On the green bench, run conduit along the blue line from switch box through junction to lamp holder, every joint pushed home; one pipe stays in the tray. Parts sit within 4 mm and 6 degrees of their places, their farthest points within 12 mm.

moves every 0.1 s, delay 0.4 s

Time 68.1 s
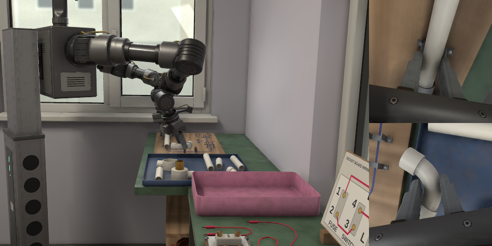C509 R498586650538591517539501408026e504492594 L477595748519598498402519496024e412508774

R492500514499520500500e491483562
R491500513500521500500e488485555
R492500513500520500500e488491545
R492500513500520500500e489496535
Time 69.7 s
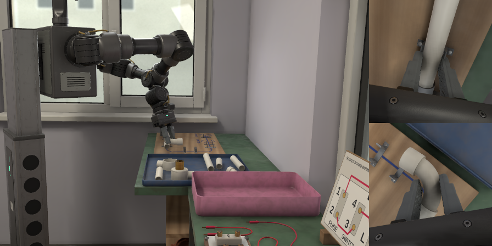C509 R485586673533591473437500423026e492482661 L477595747519598498402519496024e412508774

hold
hold
R501504499
R501508499 L501500498
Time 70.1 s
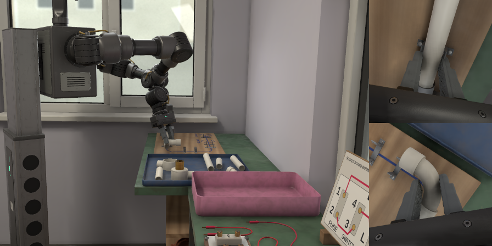C509 R483587674531591472432500427026e491483663 L477595747519598498402519496024e412508774

R501512500500501500500
R500514500
R500515500
R500513500
R500509501
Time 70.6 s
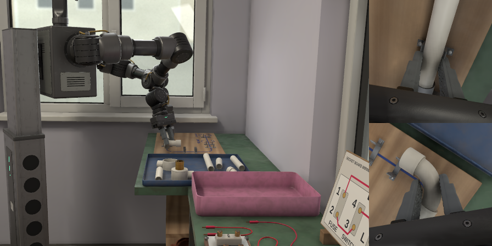C509 R484589674531591472432500427026e491484663 L477595747519598498402519496024e412508774

R500505502
R500501503
R500500504
R500500504
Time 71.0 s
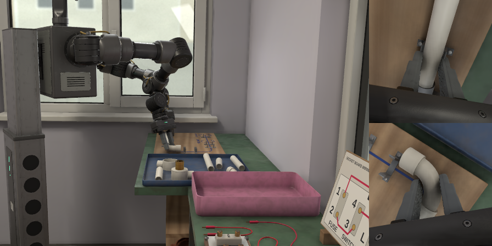C509 R484594674531591471431500427026e491489664 L477595747519598498402519496024e412508774

R500501505
R500501507
R500501507
R500501508 L501500497
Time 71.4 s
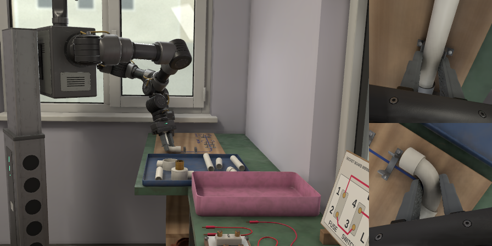C509 R484595675531590471431500427026e490490665 L477595747519598498402519496024e412508774

R500501510 L502500495
R499501511502500500500e496498507 L502500492
R499501512 L502500489
R500501512 L502500487
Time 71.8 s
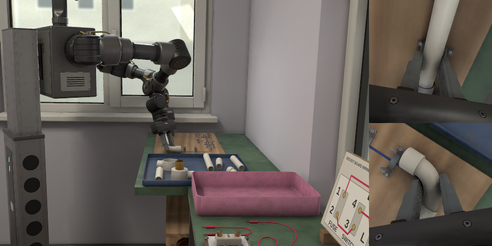C509 R484595676531590471432500427026e490490665 L477595747519598498402519496024e412508774

R500502513 L502500485
R499502516503500500500 L502500482
R499502519 L502500479
R499502520 L502500477
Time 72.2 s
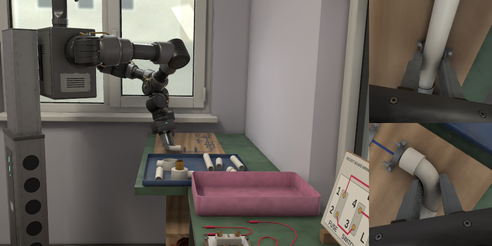C509 R483595679531590471432500427026e489490667 L477596747519598499402519496024e413508774

R499502517505500500500 L502500475
hold
hold
R500502513505500500500 L502500481
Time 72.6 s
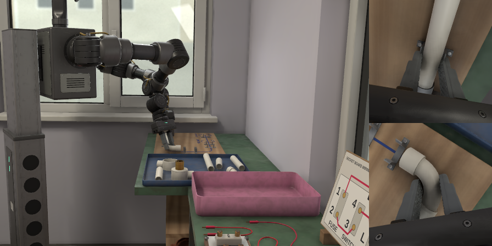C509 R484595680531590469432499427026e488490669 L477595747519598502402519496025e413508772

R500501508 L501500488
R500501505 L500500494
R500501501503500500500 L500500499
R500500500 L500500501
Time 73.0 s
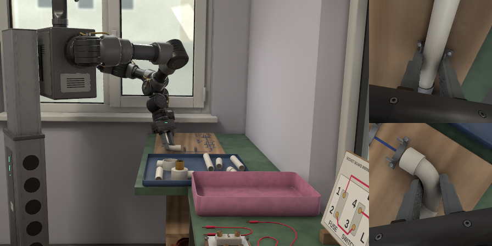C509 R484595680531590468432498427026e487490669 L477595747519598502402519496024e414508772

R500500499 L500500502
hold
R500500499500501501512 L500500502500500500516
L500500501
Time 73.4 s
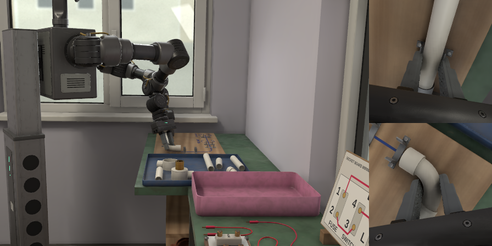C509 R483596680531590471432500427026e488490668 L477596747519598499402519496024e413508774

R500501500 L500500499
hold
R500500501
hold
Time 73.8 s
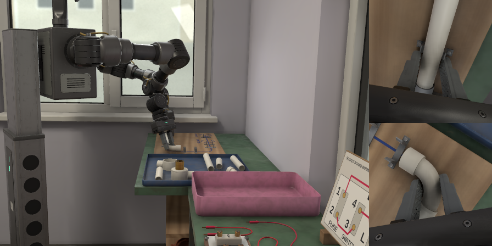C509 R484595680531591471431500427034e488490668 L477596747519598498402519496036e412508774

hold
hold
hold
hold
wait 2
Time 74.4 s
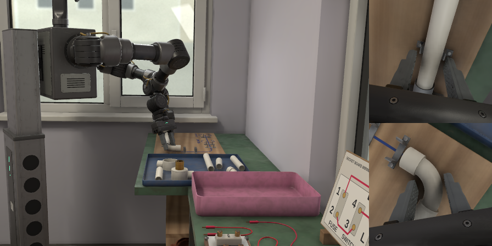C509 R484596681530591471431500428038e488490668 L477596747519598498402519496040e412508774

hold
L499500499
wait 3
R500493499
R500484497
R502475491500502500500 L500500500
R505472483500505500500e507469487 L500499500
R510479468500509500500e509469481 L500493499
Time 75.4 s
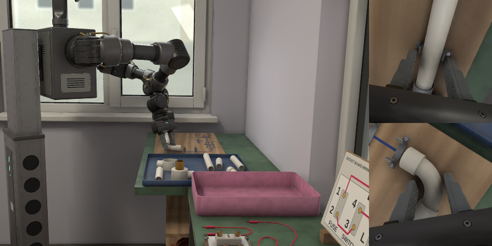C509 R484595680530591471431500428038e488489668 L477596747519598498402519496040e412508774

R513488454500512500500e515479469 L500486498
R512496445500513500500 L500479493497500500500
R511499443500513500500 L501475486494501501500
R509501443500513500500 L501477475490502502500
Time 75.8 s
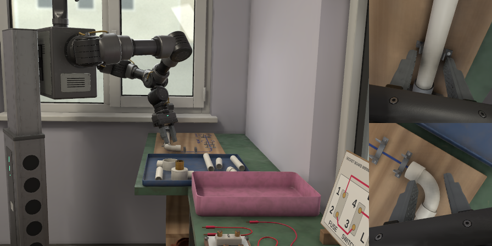C509 R485586676529591470428500431038e490482664 L477595747519598497402519496040e412508774

R506501443500513500500 L501481464486502503506
R502500443500512500500 L501489456483503504500
R499500443500512500500 L501496453482503504500
R496501443499512500500 L501500453482502504500
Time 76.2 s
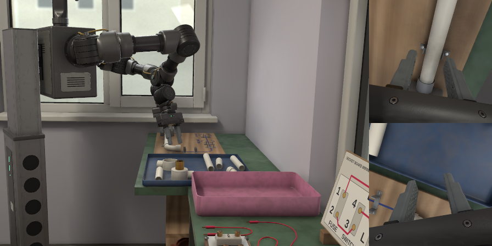C509 R490584654523591465417500445038e498477649 L477587743518598492402518496040e412504775

R493501443499512500500 L501500452481502504500
R490501443500511500500 L501500452481502504500
R488501443500511500500 L501499453482501504500
R486500443500510500500 L501499453482501503500
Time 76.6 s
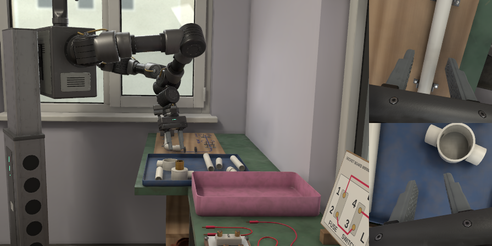C509 R491584630517591462408500460038e504477627 L478583725513594469401512496046e414505772

R485500445500510500500 L501500455482501503500
R484501447499510500500 L501502461484500503500
R484502448499510500500 L501503468487500503500
R485503452499508500500 L501504477490500502500
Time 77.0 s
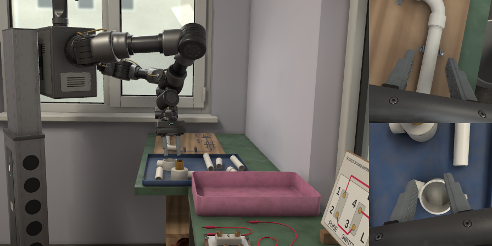C509 R487585607510591460403500476038e505479603 L479583705507583445400505495046e417511765

R487505459500507500500 L501505486494500501500
R490506471500506500500 L500504493497500500500
R493506482500504500500
R497504492
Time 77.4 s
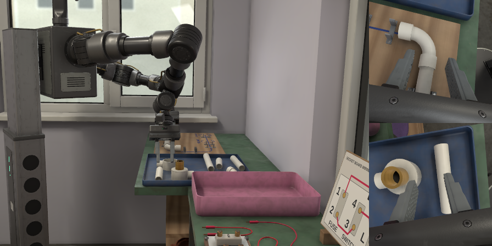C509 R481586585504591458401500489038e498482577 L479584690504570429400501496046e419518757

hold
hold
R500500500
L499500500
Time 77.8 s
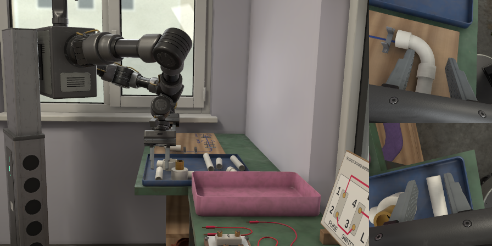C509 R478588574501591459400500496038e489486559 L479585688503567426400500496046e419520754

hold
hold
R499503501e502505503 L500504501e500499500
R499508501499501500500e503508504 L500508500e500505494
R499512501e503511505 L499512500e501508492
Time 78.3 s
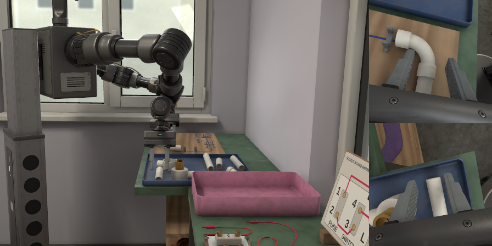C509 R478588573501591458400500496038e488487558 L479585688503567426400500496046e419520755

R499515501 L499515500499500501500e501506492
R499516501 L500516500e501503494
R500514501 L500515500500500500500e501502494
R500511500e500510500 L500512501e501502496
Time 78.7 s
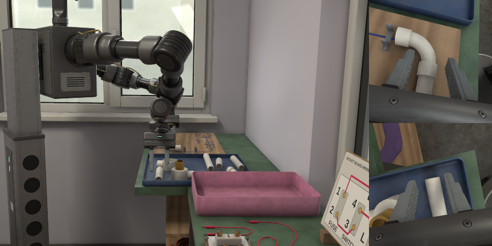C509 R478590574501591458400500497038e489488559 L479587688503567426400500495046e419520754

R499508500e498509497 L499509500e500501497
R499505500
L500501500
hold
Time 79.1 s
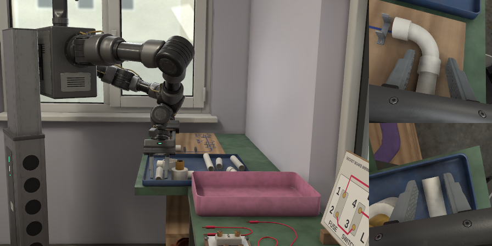C509 R478597574501590457400500497038e490492562 L479593688503567426400499495046e419522751

R500499500500500500461 L500500500500500500460
L500500500500500500460
L500500500500500500460
hold
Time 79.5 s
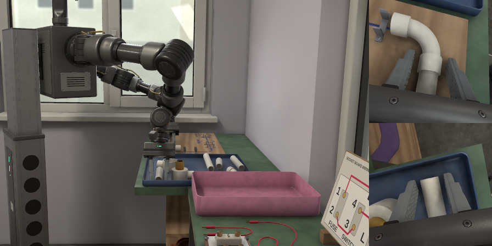C509 R477598574501590457400500497038e490494562 L479595688503567426400500495046e419523750

L499499500500500500469
hold
L500500500
hold
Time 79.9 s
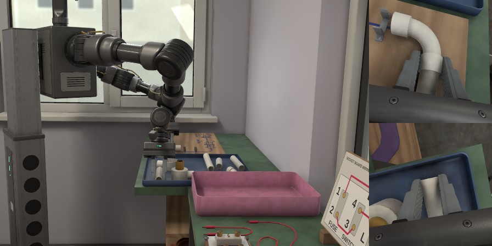C509 R477598574501591458400500497024e490494562 L479595688503567426400500495029e420523750

hold
hold
hold
hold
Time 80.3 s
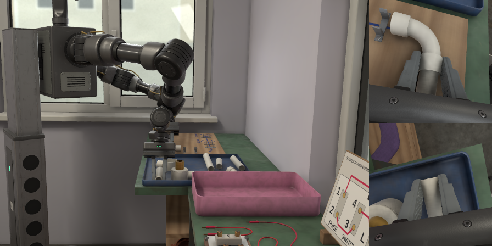C509 R477598574501591457400500497023e490494562 L479595688503567426400499495029e419523750

R500493500
R500484500
R501473502500499499500
R504466504500497500500e497482494
R515462512500492500500e505471508
R526464521500488500500e512466520
R535471529499486500500e518468530
